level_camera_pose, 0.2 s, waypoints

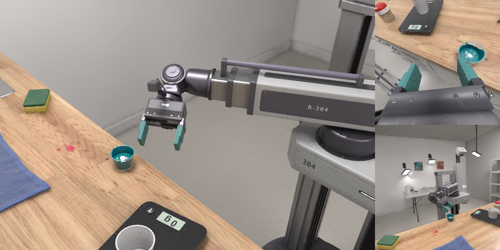R -68 567 746, -19 46 -87, -98 0 21, 79. Camera 621, 0 57 82, 100 0 0
R483642436481546413402500521079

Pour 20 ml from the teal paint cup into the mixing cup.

R475644444481551416402500521079
